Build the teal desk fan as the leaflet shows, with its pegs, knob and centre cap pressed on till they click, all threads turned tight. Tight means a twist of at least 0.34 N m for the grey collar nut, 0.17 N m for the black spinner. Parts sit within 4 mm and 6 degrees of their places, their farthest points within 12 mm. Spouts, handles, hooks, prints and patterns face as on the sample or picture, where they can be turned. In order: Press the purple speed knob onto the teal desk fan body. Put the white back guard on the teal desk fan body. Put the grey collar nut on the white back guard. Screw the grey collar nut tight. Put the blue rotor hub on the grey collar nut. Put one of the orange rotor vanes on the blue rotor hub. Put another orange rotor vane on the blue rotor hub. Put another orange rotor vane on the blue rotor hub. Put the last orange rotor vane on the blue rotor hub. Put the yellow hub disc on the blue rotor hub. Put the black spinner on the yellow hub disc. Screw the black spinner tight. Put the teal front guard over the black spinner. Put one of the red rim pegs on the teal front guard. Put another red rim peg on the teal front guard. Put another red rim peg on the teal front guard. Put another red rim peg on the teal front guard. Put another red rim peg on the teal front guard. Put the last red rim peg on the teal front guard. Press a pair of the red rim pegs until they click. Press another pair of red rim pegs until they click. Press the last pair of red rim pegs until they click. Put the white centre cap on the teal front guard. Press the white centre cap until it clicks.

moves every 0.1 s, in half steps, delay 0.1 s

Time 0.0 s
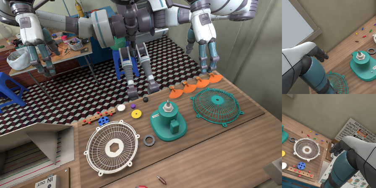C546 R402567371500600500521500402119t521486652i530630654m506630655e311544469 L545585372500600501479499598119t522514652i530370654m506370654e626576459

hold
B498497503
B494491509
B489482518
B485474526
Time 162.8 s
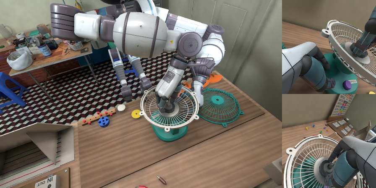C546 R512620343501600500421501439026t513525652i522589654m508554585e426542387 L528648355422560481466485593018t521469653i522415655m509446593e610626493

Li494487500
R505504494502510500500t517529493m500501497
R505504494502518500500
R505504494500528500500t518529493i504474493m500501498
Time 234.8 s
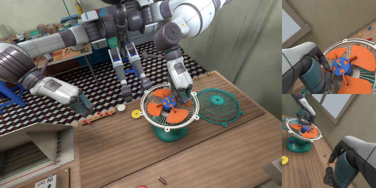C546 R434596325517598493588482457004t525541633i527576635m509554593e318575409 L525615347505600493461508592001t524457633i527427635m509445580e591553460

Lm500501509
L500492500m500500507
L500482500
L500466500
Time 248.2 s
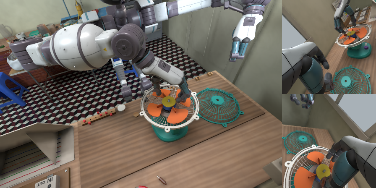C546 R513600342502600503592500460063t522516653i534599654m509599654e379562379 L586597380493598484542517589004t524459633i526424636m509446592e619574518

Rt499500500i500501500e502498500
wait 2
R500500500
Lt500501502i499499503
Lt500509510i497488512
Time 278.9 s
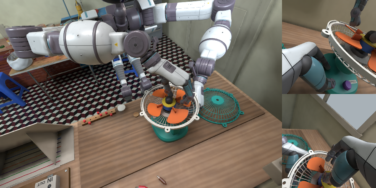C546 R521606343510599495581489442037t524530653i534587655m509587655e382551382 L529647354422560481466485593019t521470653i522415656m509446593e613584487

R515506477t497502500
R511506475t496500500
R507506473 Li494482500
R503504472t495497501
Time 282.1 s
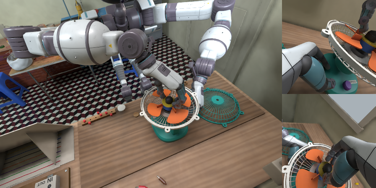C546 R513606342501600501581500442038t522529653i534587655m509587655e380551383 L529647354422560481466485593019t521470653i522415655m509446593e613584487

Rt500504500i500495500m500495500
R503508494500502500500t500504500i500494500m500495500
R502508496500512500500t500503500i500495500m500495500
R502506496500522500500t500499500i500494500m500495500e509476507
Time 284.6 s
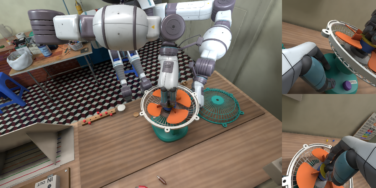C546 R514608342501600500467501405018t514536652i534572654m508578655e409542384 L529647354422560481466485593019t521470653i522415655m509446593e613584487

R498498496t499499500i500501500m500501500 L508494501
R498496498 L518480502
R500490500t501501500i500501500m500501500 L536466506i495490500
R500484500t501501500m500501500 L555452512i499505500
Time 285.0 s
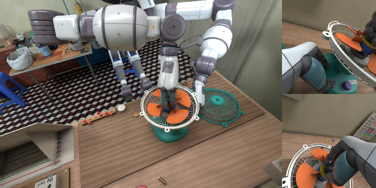C546 R513607342501600501467501406023t513533653i534573654m508580655e409542384 L530646354422560482466483592026t521470653i520400656m509446593e613584488

R500474500t501497499i500505500m500505500e503484508 L563454515i501515500e511496545
R500466502t505494500i500512500m500508500 L553464512i502515499e510498535
R502462500t506494500i500513500 L529480507i502511499e506496521
R500466500t506497501 L512492501i501505499
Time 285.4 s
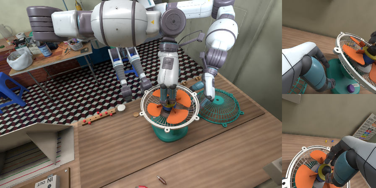C546 R513603342501600501466501406030t514530652i534578654m508584655e409539386 L541637357422560482466483592021t521470653i522410656m509446593e616583496

R500482500
R500490498t502500500m501501499
hold
R500500500t501500500
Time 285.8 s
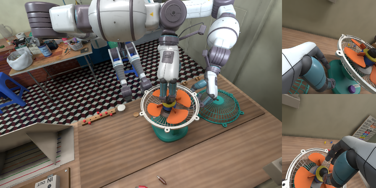C546 R513598342501600501466501406040t520527653i534588654m509588655e409537387 L542636357422560482466483592019t521470653i523415655m509446593e616583497

hold
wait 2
R500500502
R498498504
hold
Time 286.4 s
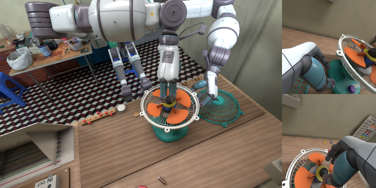C546 R513598342501600501466501406040t521527653i534588654m509589654e409537387 L542636357422560482466483592019t521470653i523415655m509446593e616583497

hold
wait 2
Rt500498501i499505502m499497499
Rt500487502i496517503m498482488
Rt500473502i495531502m498470468
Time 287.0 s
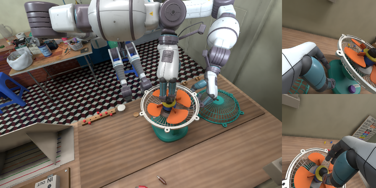C546 R513597342501600501466501406042t521526653i533591655m509587653e408537387 L542636357422560482466483592019t521470653i523415655m509446593e616583497

Rt501469500i493534498m499472453
Rt501472497i493525495m501483457
Rt501483496i493512496
Rm501498489
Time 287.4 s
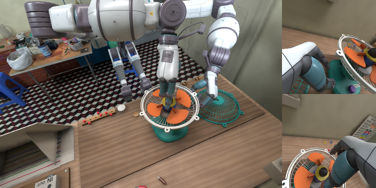C546 R513597342501600501466501406077t521492654i525625655m508555603e408537387 L542636357422560482466483592019t521470653i523415655m509446593e616583497

Rt500496499m500500493
hold
Rt500509501i500496501 L508500503500500498500t500503500i499497500
Rt500513502i499493502 L521500506501502492500t500507500i499493500
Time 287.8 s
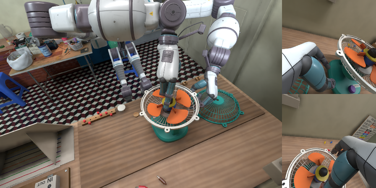C546 R513597342501600501466501406085t521486652i522629653m508554594e408537387 L542636357422560482466483592019t521470653i523415655m509446593e616583497

Rt500515501i499490501 L545500513502502486500t500510500i499490500
Rt500512500i500492500 L572498520502502478500t500510500i499490500
Rt500511500i500491499 L594500526503502470500e508484537
Rt500510500i500491500 L601498529504502466500e508480541
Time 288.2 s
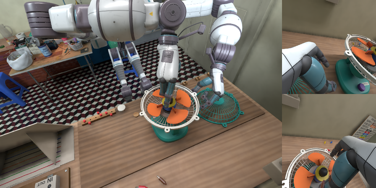C546 R513597342501600501466501406063t522502653i521617655m508554593e408537387 L550637360428567484465485593032t521479653i522405655m509446593e617582501

R508500503500498502500t500510500i500490500 L601500529504502466500e506480535
R523498507500494502500t500510500i500490500 L599498529506504466500
R548502517502488504500t500503500i500490500 L601502529506504464500
R578502527501482506500t500502500i500496500e570500508 L602500527504504464500
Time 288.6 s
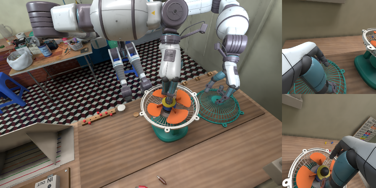C546 R516597343501600501469501405043t522515653i522604655m508554593e410537387 L574637367447584488464491593037t521482653i521402655m509446593e619579509

R601502535501478508500t500502500i500496500e587500514 L601502529504502466500
R610500538501476508500t500502500m500500499e593500518 L601502529504502466500
R610502540501474506500t500499500i500499500e592504520 L597506529506502466500
R608502538499472506500t500499500i500499500e590504524 L588512526505504470500
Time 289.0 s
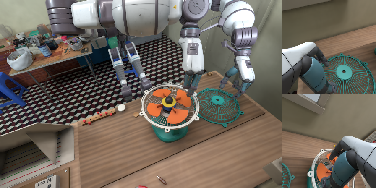C546 R535597350495600502484501401039t522517653i522599655m508554593e426537389 L595638373467594491464497593037t521482653i521402655m509446593e619578515

R597520535499470508500t500505500i500495500m501500499 L566524519503502476500
R577550529499468508500t500501500i500499500m501500500 L537534510
R548584517499468508500t500503500i500497500e531542491 L510534503
R516606504499470508500t500499500i500502500m500500501e504542482 L498520498
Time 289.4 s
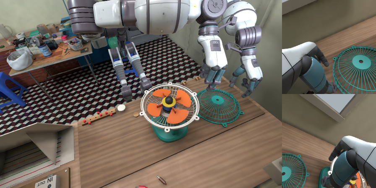C546 R553603357488599500505501400036t522519653i522597655m509554592e442541392 L607643377480598493465500594037t521482653i521402655m509446593e620579519

R492614497497472506500e487544474 Le500494496
R484616496497474506500e479548472
R484612496499476506500e483548474
R488608497499478506500e490546479
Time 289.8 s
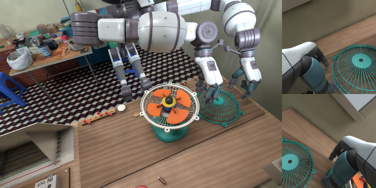C546 R552626356483599496523500403037t522518654i522598655m509554593e442549388 L607644376480598493465500594037t521482653i521402655m509446593e620579518

R492594497500482504500
R496572500
R496544500
R500520502
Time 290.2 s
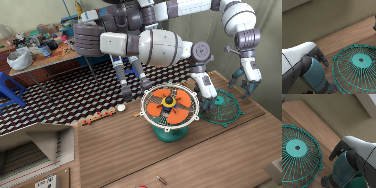C546 R551643355481598494533501406037t522518653i522598655m509554593e441558385 L607645376480598493465500594037t521482653i521402655m509446593e620579519

R500504500
hold
hold
R500510500 L500512500
R500520500500500502500 L500522500502502498500
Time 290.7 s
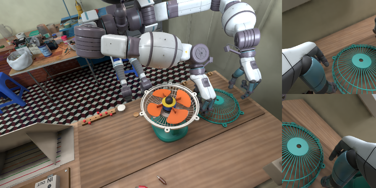C546 R551644356481598494533501406037t522518653i522598655m509554593e441560384 L607645376480598493465500594037t521482653i521402655m509446593e620579519

R502528500e506508501 L500530498
R502530498e506508501 L500528498
R500528500 L500528500
R498526502 L500526502
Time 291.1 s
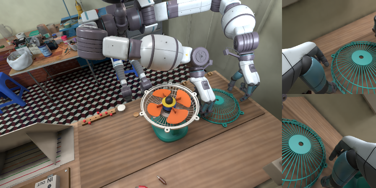C546 R551649355481598494533501405038t522518653i522598655m509554593e442561384 L607649376481598494466499594037t521482653i521402655m509446593e620579517

R500512500 L500514500
hold
hold
hold
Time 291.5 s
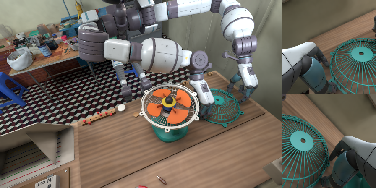C546 R551652355480598494533501405038t522518653i522598655m509554593e442563384 L607653376481598494466499594037t521482653i521402655m509446593e620581517

hold
R506500503 L496500498
R512500503 L490500495
R513500506 L487500494
R511500505 L486500496
